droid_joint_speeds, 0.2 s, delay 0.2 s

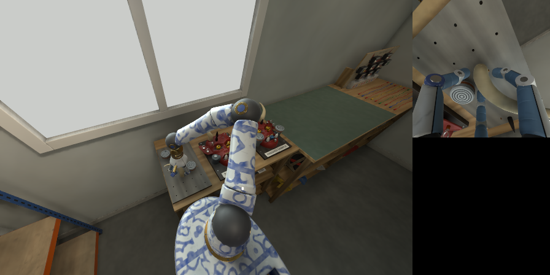R joints -132 -53 -112 123 -65 54 37, 437 36 911, 0 0 -100, 92 39 0, 48, tips 0 -32 146, 27 16 147, -28 16 146. Torso joints 586. Base. Camera 10 111 1611, 60 -34 -72, -49 -87 0

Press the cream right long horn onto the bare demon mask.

[-0.02, -0.02, -0.03, 0.00, -0.03, -0.01, 0.02, 0.76, 0.000, 0.013, 0.000, -0.011, -0.006, 0.000, 0.011, -0.006, 0.000, 0.000, 0.000, 0.000, 0.00]
